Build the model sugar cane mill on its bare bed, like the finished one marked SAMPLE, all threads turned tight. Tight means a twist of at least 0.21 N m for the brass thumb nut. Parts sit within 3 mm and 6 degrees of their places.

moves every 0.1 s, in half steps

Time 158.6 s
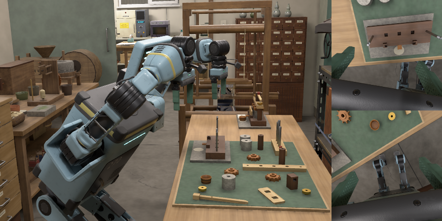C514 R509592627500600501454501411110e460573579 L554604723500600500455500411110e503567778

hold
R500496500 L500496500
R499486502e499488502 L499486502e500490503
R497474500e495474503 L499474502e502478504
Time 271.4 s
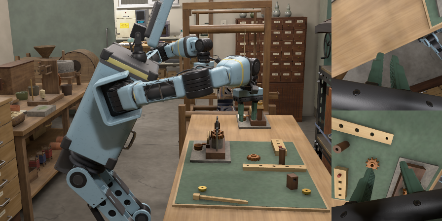C514 R575617662500600501405500468046e519567609 L545607799500600499425499434014e489565851

R522492456
R512496476
R505498491
R501498498500500500500
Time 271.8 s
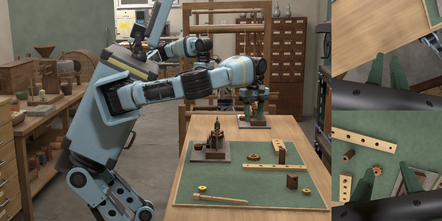C514 R579615655500600500405500467046e518567607 L545606799500600499425500434014e489565851

hold
hold
B500500501
B499496508
B497489522
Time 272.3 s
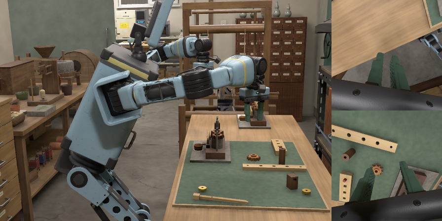C514 R580615657500600500406500466046e519567607 L543607800500600499426499432014e488565851

B494482538
B493475551
B492471560
B492468565
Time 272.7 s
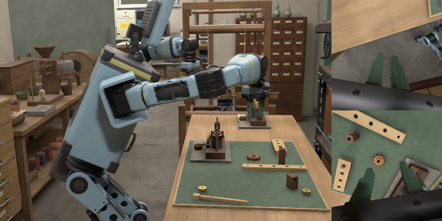C514 R584615669500600500413500451046e531567611 L525606805500600499438499421014e465565847

B492467567
B492469564
B492473558
B494478547
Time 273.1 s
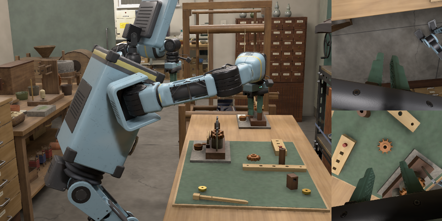C514 R587615685500600500424500435046e546567617 L503606806500600499454500411014e435565836

B496484533
B498492517
hold
hold
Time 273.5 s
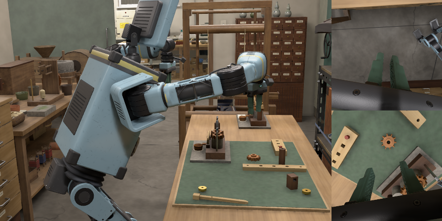C514 R587615689500600500427500432046e551567620 L498606806500600499458500409014e426565831

hold
hold
hold
hold
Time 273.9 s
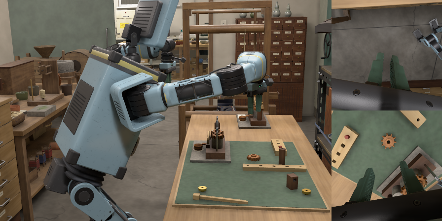C514 R587615689500600500427500432046e551567620 L498606807500600499458500409014e426565832

hold
R498522499
R500548497
R500574494
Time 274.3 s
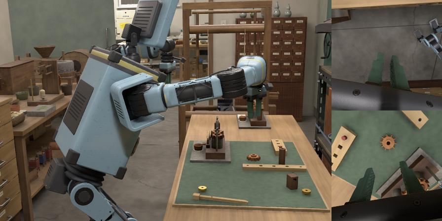C514 R587622688500600500427500432046e552570620 L498606807500600499458500409014e426565832

R501592493500502500500
R501602493
R498602493
R498596493e503538497
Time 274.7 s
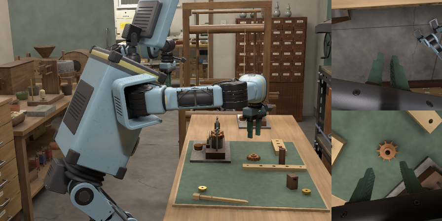C514 R587644687500600500426500433046e553580618 L498606807500600499458500409014e426565832

R500588494e501534498
R500564497e502526501
R500538497
R501514498
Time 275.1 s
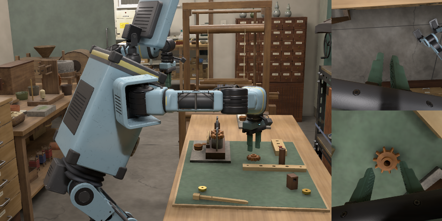C514 R587656686500600500426500433046e553585618 L498606807500600499458500409014e426565832

R498504499
hold
hold
R500516500500502500500
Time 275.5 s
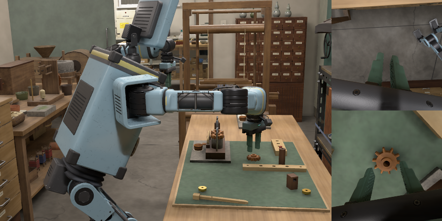C514 R586657686500600501426500433046e553586618 L498606807500600499458500409014e426565832

R500532500
R500534500
R500524500
R500512500
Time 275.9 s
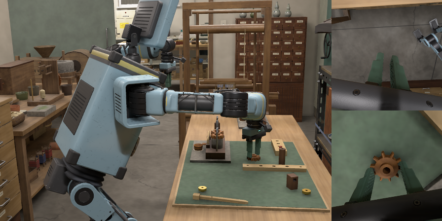C514 R586663686500600500425500433046e553589618 L498607807500600499458500409014e426565832

hold
hold
R500500500500500500460
R500500500500500500460
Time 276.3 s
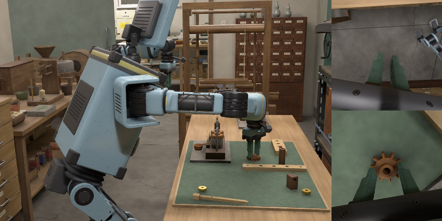C514 R586663686500600501426500433031e553589618 L498606807500600499458500409014e426565832

R500500500500500500462
hold
R500496500
R499474502
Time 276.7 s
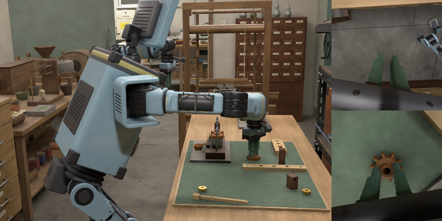C514 R586663686500600500426500433023e553589618 L498607807500600499458500409014e426565832

R493448508
R480426523500508500500
R466418537500518500500
R453422552500522500500
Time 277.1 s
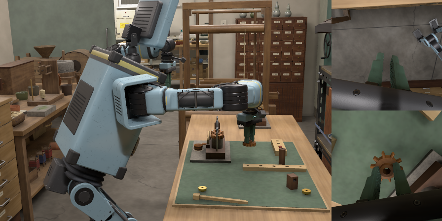C514 R581646692500600501420501440023e553582619 L498606807500600499458500409014e426565832

R445432561499524502500e503460539
R444436565499526502500e502458549
R444436565500528500500
R442438564500528500500
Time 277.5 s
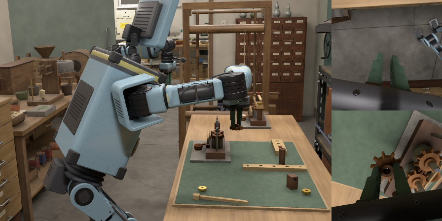C514 R569632706500600501410500457023e553574629 L498607807500600499458499409014e426565832

R442436564500526500500
R444438565500528500500
R444448565500528500500
R449484556500524500500
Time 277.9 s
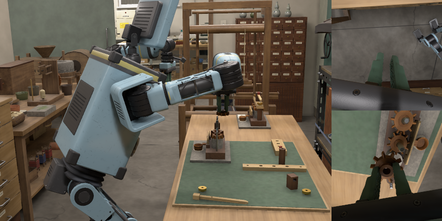C514 R556620720500600500403500477023e552566641 L498606807500600499458500409014e426565832

R459522544500518500500
R478542526502510501500
R494542510
R500526500
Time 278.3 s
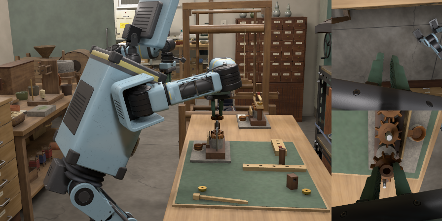C514 R552628725499600501401500483023e552569647 L498607807500600499458500409014e426565832

R500508500500500500500
hold
hold
R501506498e500496500
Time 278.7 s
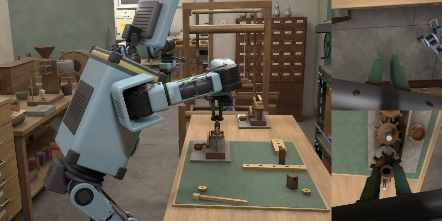C514 R552628725500600500401500483023e552570647 L498606807500600499458500409014e426565832

R501512498
R500516500
R500522500
R500536500
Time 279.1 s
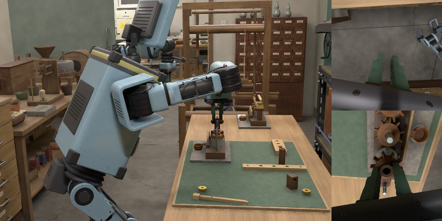C514 R552633725500600501401500483023e552571647 L498607807500600499458500409014e426565832

R500548500
R500546500
R500534500
R500516500
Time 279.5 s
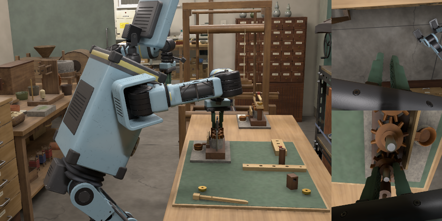C514 R552642725499600500401499483023e553576648 L498606807500600499458500409014e426565832

R500504500
hold
hold
R500502500500500500513
hold
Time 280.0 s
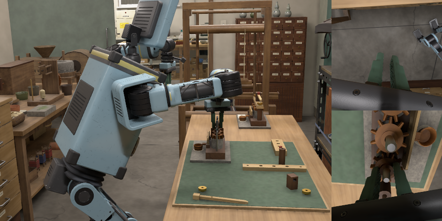C514 R552642725499600500401499483030e553576648 L498606807500600499458500409014e426565832

hold
hold
R500488500
R500466500
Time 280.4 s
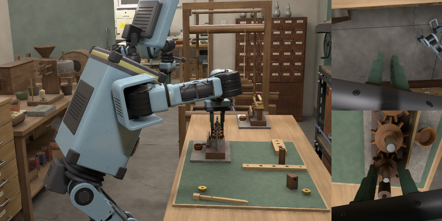C514 R552641725499600500401500483036e553576648 L498607807500600499458499409014e426565832

R501440498
R504422495
R520424480500500500503
R544446458500502500500e498470459
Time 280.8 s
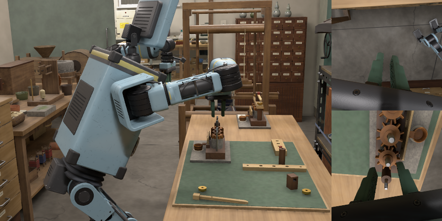C514 R554626723500600501401500483036e552569645 L498606807500600499458500409014e426565832

R562476443500504500504
R569506435
R570528434499502502500
R570532434500504500500
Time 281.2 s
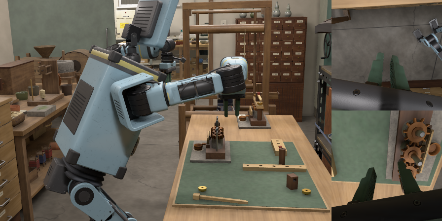C514 R568625710499600500401499485040e553569634 L498607807500600499458500409014e426565832

R570530434500504500503
R570530434
R570530434498502499500
R570530434498504499500
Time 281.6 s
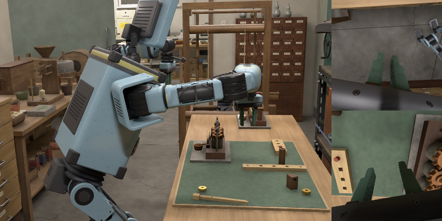C514 R584632695500600500401500488043e553574624 L498606807500600499458500409014e426565832

R570530434500504500504e496510470
R570530434501504498500e500512479
R570528437
R569530435500502500500
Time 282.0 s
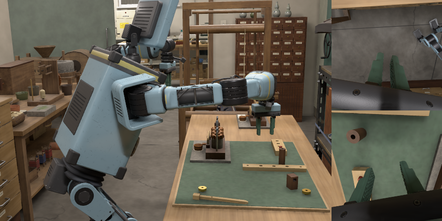C514 R599639680500600500400500490047e553578619 L498607807500600499458499409014e426565832

R565526440500504500503
R554522449
R538516464
R521510481
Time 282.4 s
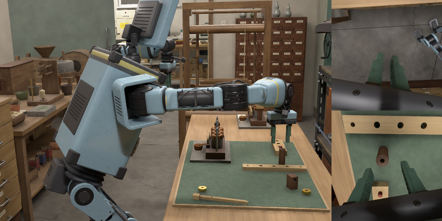C514 R611644669499600500400499492050e553582619 L498606807500600499458500409014e426565832

R509504492
hold
hold
hold
R500518500498496499500
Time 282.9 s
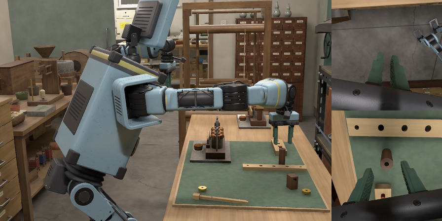C514 R612645668500600500400500492050e553582619 L498606807500600499458500409014e426565832

R499536502498492499500
R499546502500494500500
R500546500
R500538500
